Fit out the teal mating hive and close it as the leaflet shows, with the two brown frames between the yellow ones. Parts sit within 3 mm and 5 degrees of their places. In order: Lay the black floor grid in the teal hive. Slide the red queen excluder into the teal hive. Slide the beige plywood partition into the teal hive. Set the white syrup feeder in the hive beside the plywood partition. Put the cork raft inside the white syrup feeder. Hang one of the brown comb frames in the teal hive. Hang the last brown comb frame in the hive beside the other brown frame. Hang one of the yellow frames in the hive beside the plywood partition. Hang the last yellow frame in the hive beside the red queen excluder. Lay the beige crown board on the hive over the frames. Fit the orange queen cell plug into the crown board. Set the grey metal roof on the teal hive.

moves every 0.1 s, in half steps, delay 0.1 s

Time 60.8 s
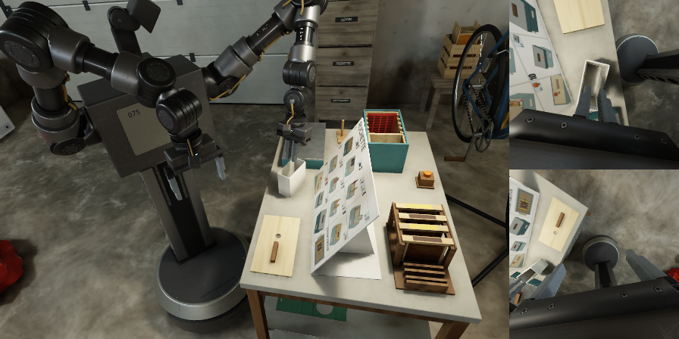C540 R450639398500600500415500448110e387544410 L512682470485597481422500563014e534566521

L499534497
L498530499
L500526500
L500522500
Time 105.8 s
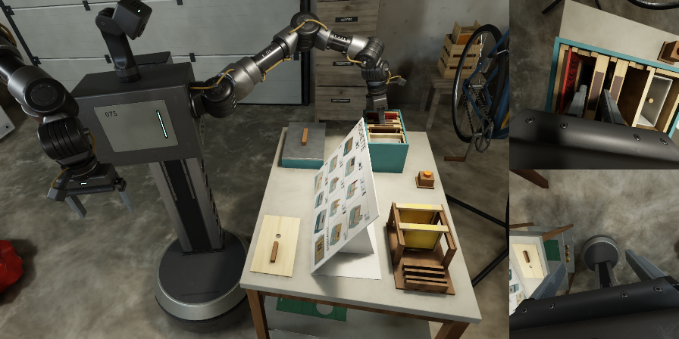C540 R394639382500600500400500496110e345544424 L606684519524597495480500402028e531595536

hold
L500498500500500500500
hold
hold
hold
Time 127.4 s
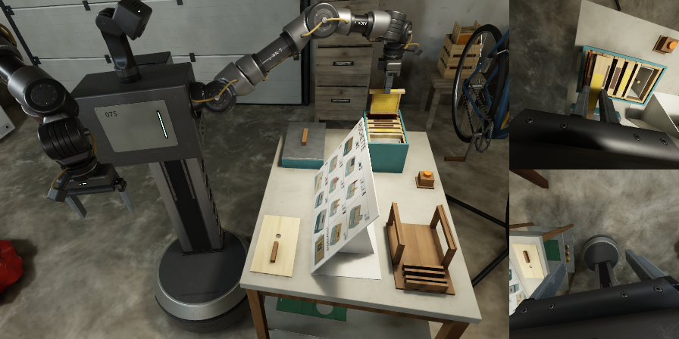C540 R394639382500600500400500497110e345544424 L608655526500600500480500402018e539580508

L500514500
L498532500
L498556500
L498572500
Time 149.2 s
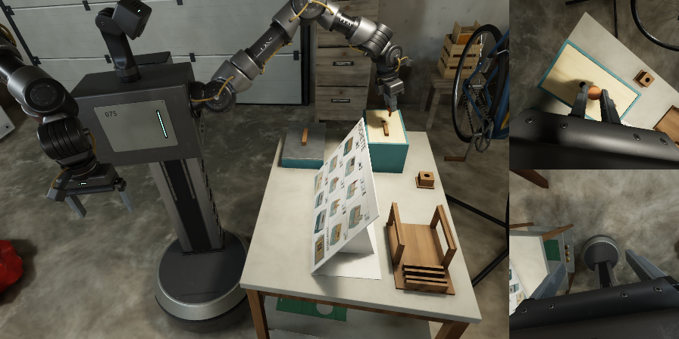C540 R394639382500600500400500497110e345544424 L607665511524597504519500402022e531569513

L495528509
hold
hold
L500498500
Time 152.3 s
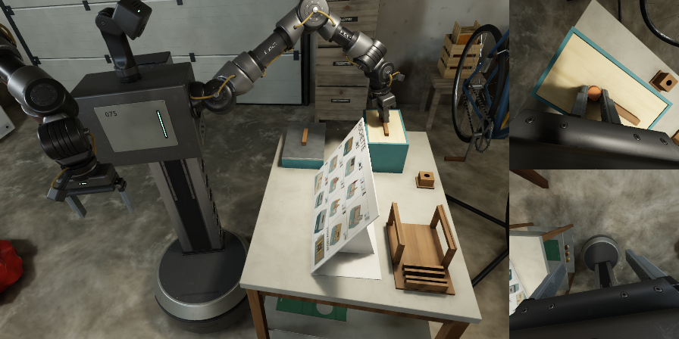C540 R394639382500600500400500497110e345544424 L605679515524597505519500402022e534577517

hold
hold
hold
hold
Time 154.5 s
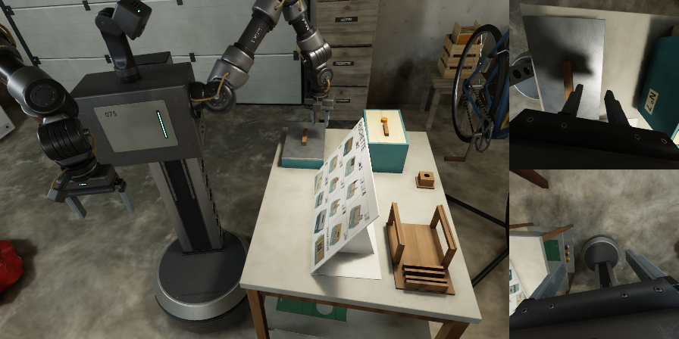C540 R394640382500600500400500497110e345544424 L543685524503600503593498464040e514557524

L433518512496478504500e500502500
L456514506498484504500e504504500
L480508500498490502500e506502497
Le504502498
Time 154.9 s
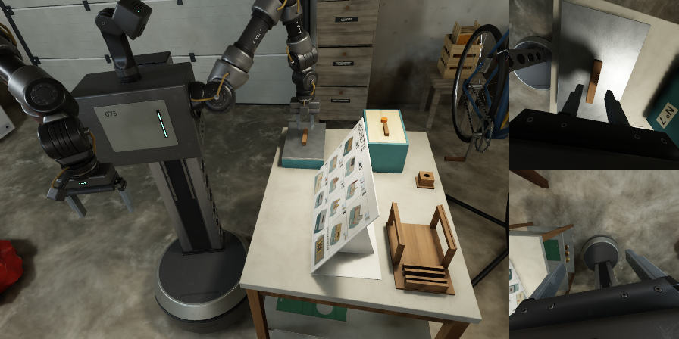C540 R394639382500600500400500497110e345544424 L531688526500600500598500479040e514557524

hold
hold
hold
hold
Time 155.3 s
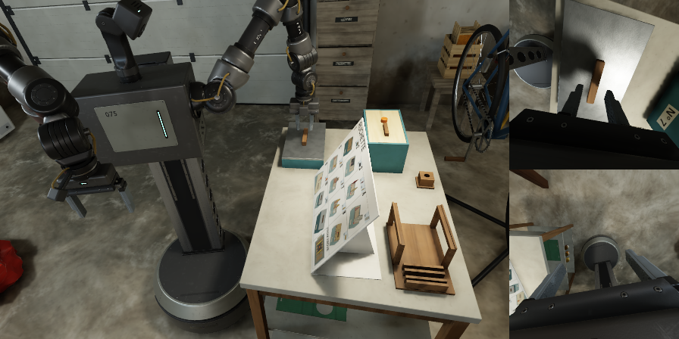C540 R394639382500600500400500497110e345544424 L531688526500600500598500480040e514557523

hold
L500512500
L500522502e526518494
L500532502e538526482
L500532502e542526474
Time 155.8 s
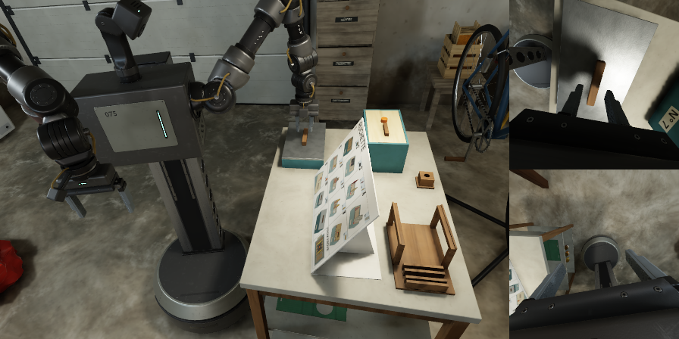C540 R394639382500600500400500497110e345544424 L531691526500600500598500480040e516559523

L500532498e538528480
L500530498e533526487
L500526500
L498522500
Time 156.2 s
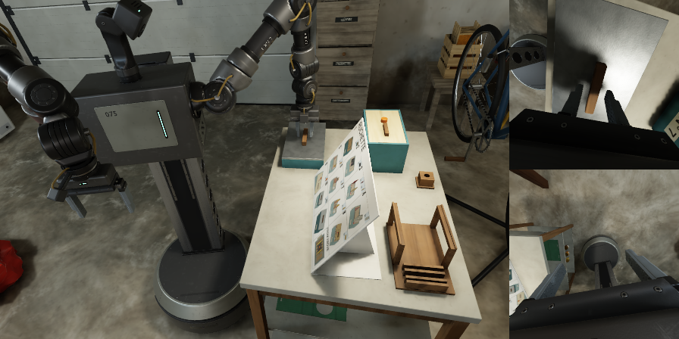C540 R394639382500600500400500497110e345544424 L531697526500600500598500480040e524564520

L500512500
L500506500
hold
L498500500
hold
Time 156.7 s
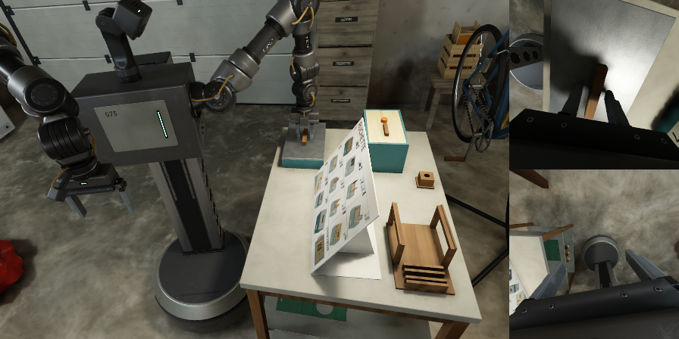C540 R394639382500600500400500497110e345544424 L531700526500600500598500480040e526567520

hold
hold
L500500500500500500460
hold
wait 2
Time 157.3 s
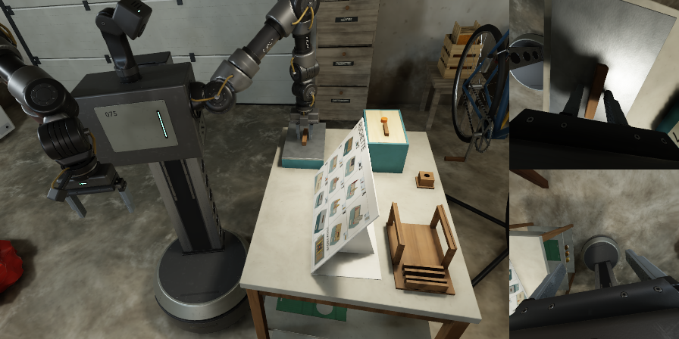C540 R394639382500600500400500497110e345544424 L531700526500600500598500480030e526567520

hold
hold
L498490500
L498476500
L500450502
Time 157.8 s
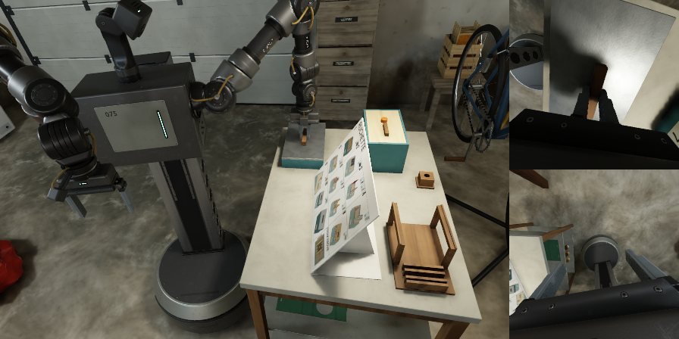C540 R394639382500600500400500497110e345544424 L531700526500600500598500480017e526567520

L500424500e473436444
L502398500e475424402
L508384495e476426374
L529388489e482446369
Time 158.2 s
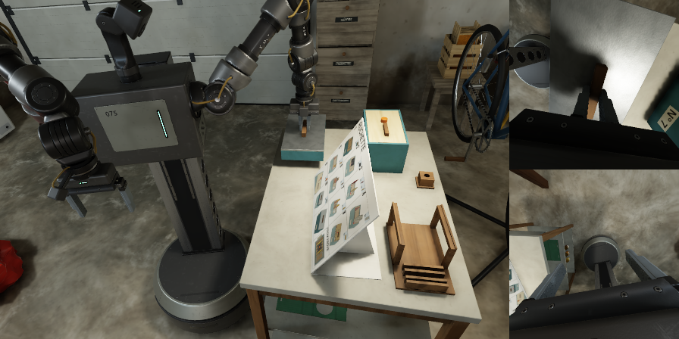C540 R394639383500600500400500497110e345544424 L531687527500600500598500480017e521556510

L557402485e498474374
L586422480e515500388
L604442474e517510424
L612460471
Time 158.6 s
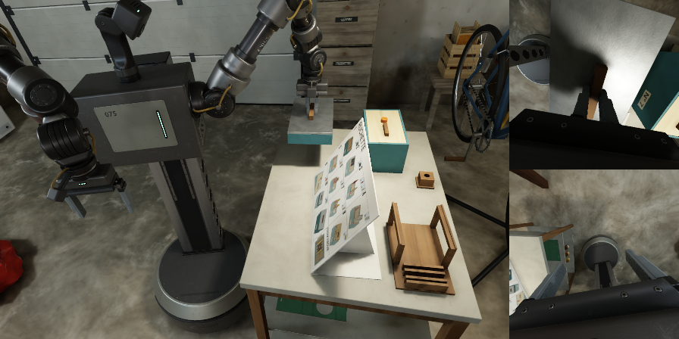C540 R394639382500600500400500497110e345544424 L540668524500600500598500480017e520549486

L614464469
L616466471
L616468471
L616476469
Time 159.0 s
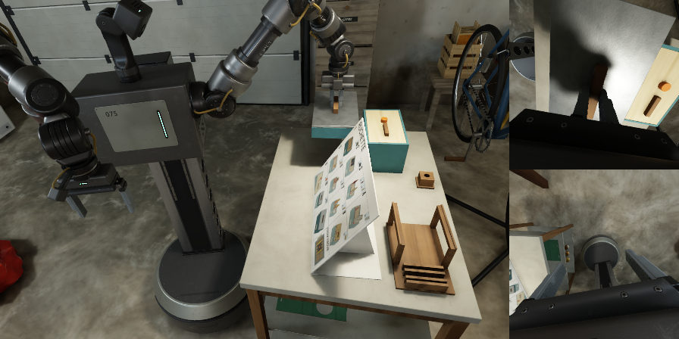C540 R394639382500600500400500496110e345544424 L562661518499600500598501480017e523551482

L618484469
L618490469
L618494469
L606504472
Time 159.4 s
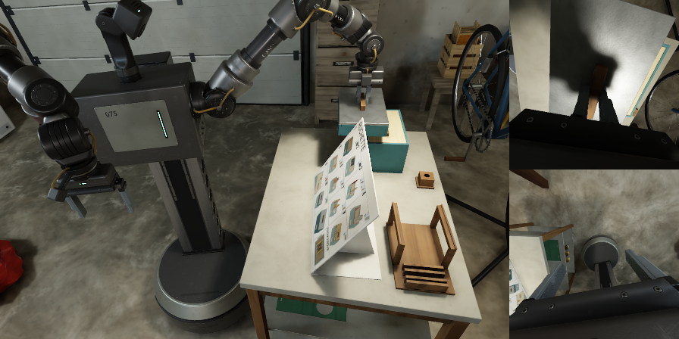C540 R394639382500600500400500497110e345544424 L585657512499600500598501480017e529558486

L588522478
L559536484
L531538493
L510526497
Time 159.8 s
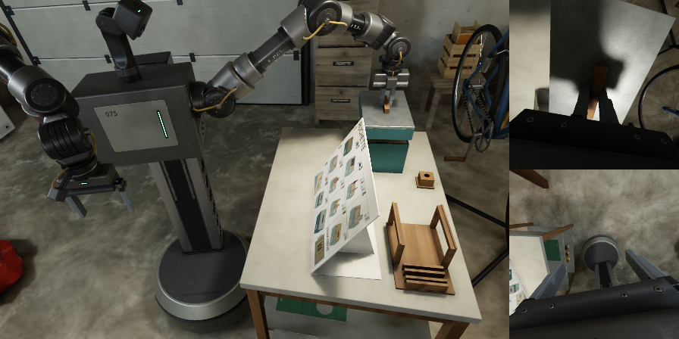C540 R394639382500600500400500497110e345544424 L602661508499600500598501480017e537569490

L498510500
hold
L496496500
hold
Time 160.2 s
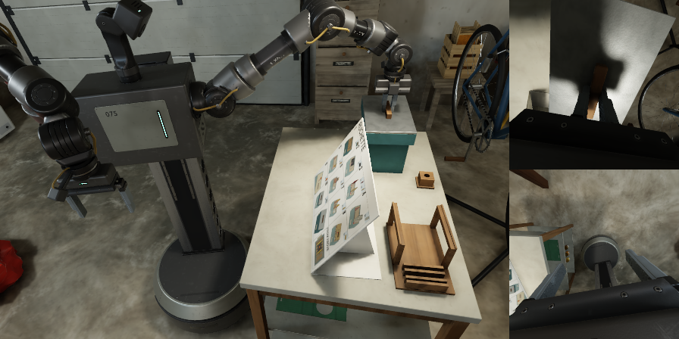C540 R394639382500600500400500497110e345544424 L604665508500600500598500480017e539572490

hold
hold
hold
hold
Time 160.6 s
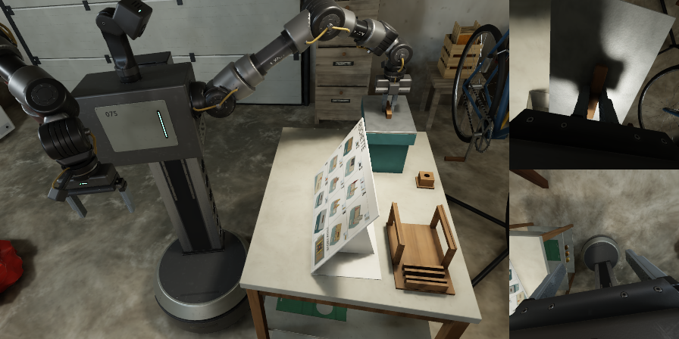C540 R394639382500600500400500497110e345544424 L604665508500600500598500480017e539572490

hold
hold
L498496500
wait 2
L498500500
L500506500
L500512500
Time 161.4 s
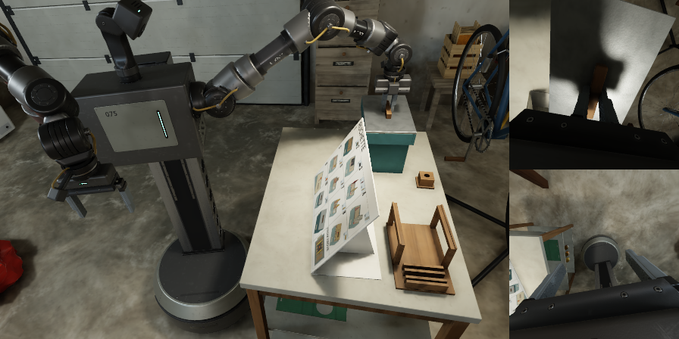C540 R394639382500600500400500497110e345544424 L603665508500600500598500480017e539572490

L502514500
L500514502
L498514500
L496514500
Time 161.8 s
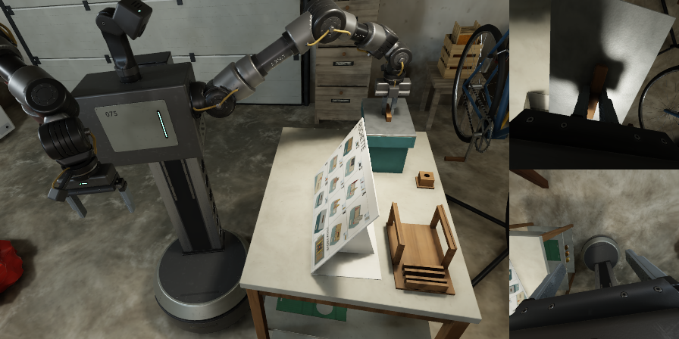C540 R394639382500600500400500497110e345544424 L604669508500600500598500480017e540574490

L498514500
L498512500
L500512500
hold
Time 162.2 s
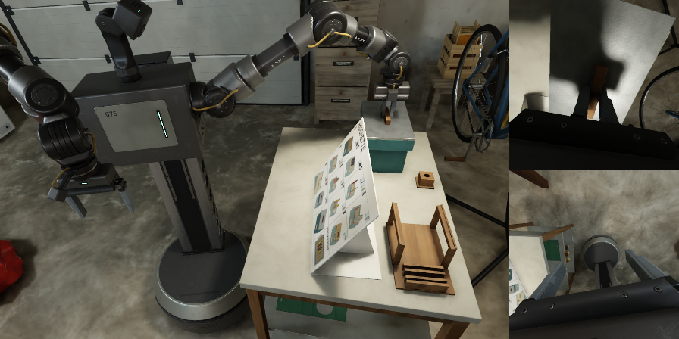C540 R394639382500600500400500497110e345544424 L604672508500600500598500480017e541575491

hold
hold
L498498500
hold
hold
L498500500500500500514
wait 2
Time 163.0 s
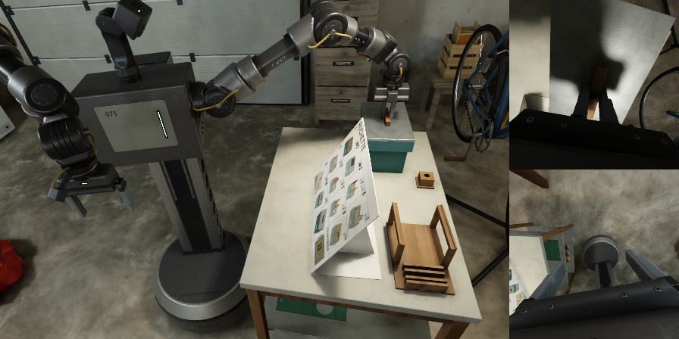C540 R394639382500600500400500497110e345544424 L604673508500600500598500480017e541576490

hold
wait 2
L500496500
L500486500
L500472500500500500534
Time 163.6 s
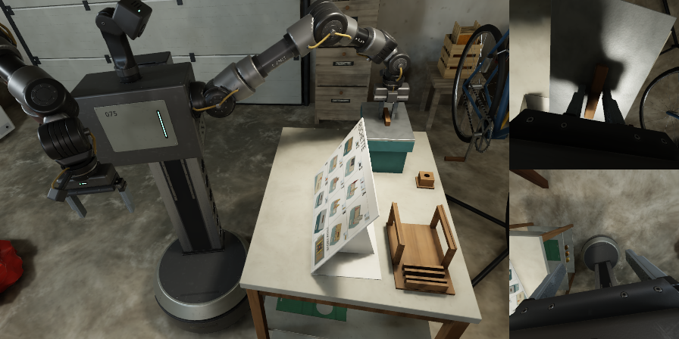C540 R394639382500600500400500497110e345544424 L604673508500600500598500480031e541576490

L500452500
L500436500
L498420500
L498410500
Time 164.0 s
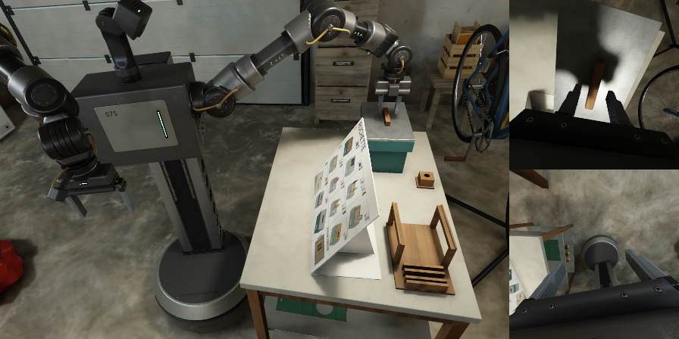C540 R394639382500600500400500497110e345544424 L604665508500600500598500480053e539572491

L498414500
L498428500
L500448500
L500466500
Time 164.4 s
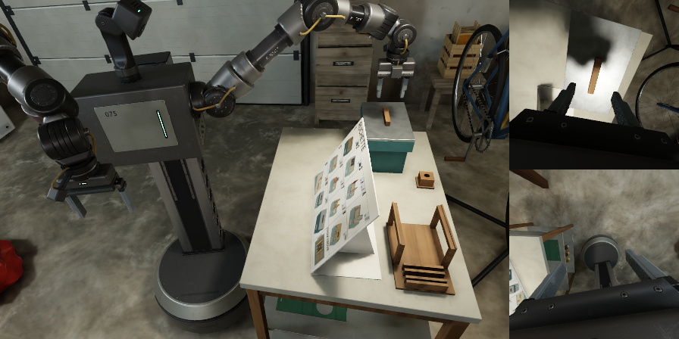C540 R394639382500600500400500497110e345544424 L604649508500600500598500480065e534565492

L500484500
L500494500
hold
hold
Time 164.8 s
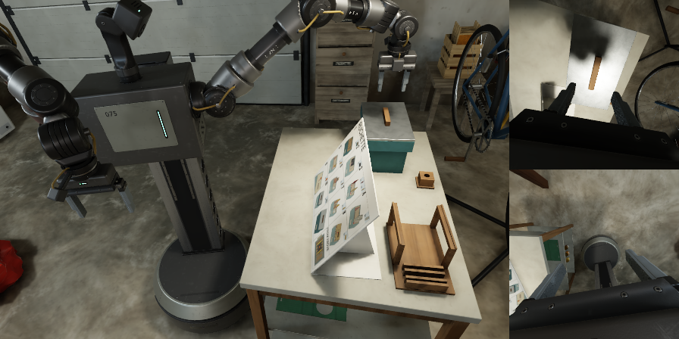C540 R394639382500600500400500497110e345544424 L604644508500600500598500480065e533563492

hold
hold
hold
hold
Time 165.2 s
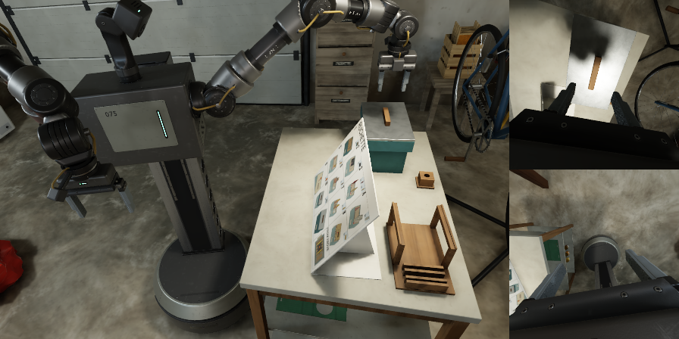C540 R394639382500600500400500497110e345544424 L604644508500600500598500480065e533564492

L500500500
hold
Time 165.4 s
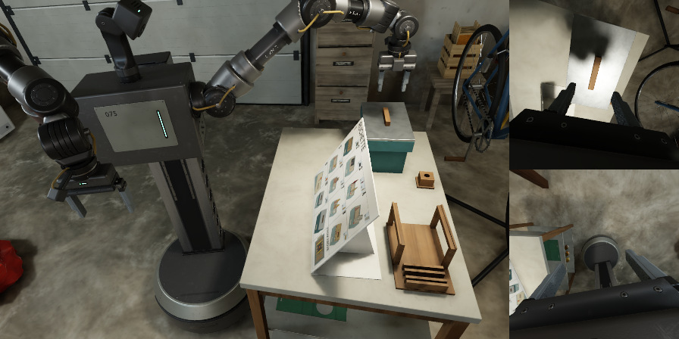C540 R394639382500600500400500497110e345544424 L604644508500600500598500480065e533564492

hold
hold
hold
hold
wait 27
done
